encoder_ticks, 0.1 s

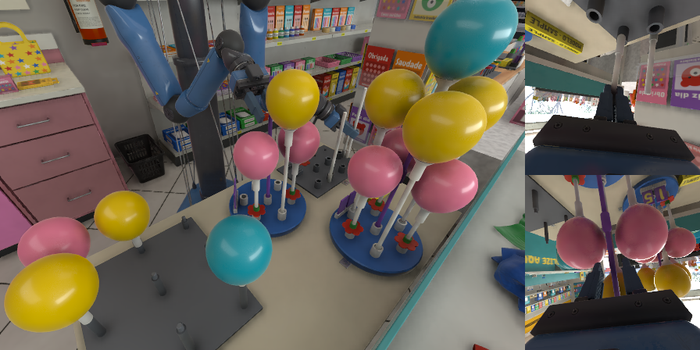R joints -43 17 123 -27 -88 20, 538 73 1073, 83 15 -54, -18 98 0, 35. L joints 14 -9 121 -39 -70 44, 455 448 909, 43 72 -55, -86 51 0, 8. Torso joints 646. Base. Camera 1042 -146 1314, -73 30 -62, 37 93 1
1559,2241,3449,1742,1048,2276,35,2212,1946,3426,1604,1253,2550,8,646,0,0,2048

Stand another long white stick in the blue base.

1554,2207,3513,1748,1018,2258,38,2134,1938,3459,1578,1205,2570,0,646,0,0,2048
